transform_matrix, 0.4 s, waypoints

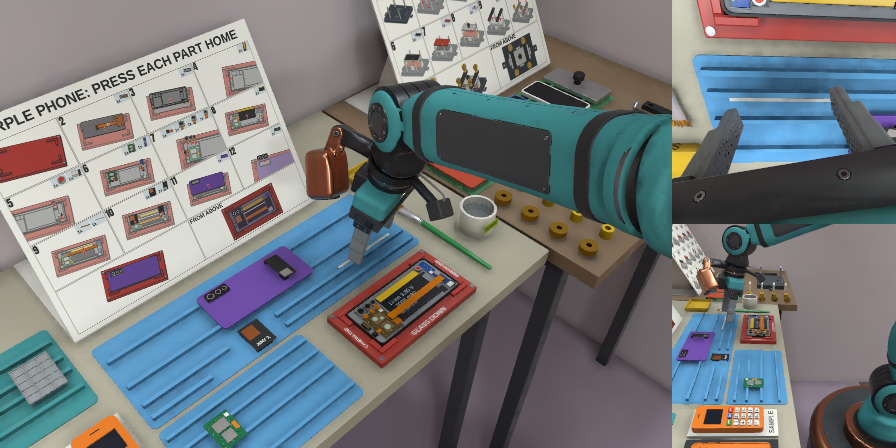R 524 -318 31, 19 -1 -98, 9 100 1, 78. Camera 264 336 702, 32 -66 -68, -90 -44 0
matrix: -0.977 0.095 0.189 0.524 0.094 0.995 -0.013 -0.318 -0.189 0.005 -0.982 0.031; gripper: 0.078

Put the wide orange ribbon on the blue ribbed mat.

matrix: -0.878 -0.439 0.189 0.477 -0.426 0.898 0.107 -0.306 -0.217 0.014 -0.976 0.037; gripper: 0.015
